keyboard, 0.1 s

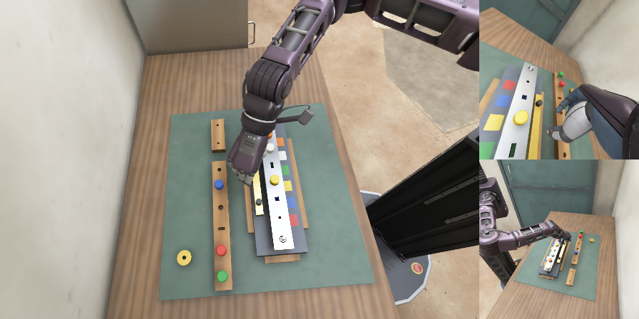R 12 491 220, 2 100 2, -44 3 -90, 16, tips 13 20 105, 13 59 106, 6 37 62, -8 34 55, -18 33 50. Base. Camera 599, -3 89 46, 100 3 0

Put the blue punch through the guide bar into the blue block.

> a19 f5 k1
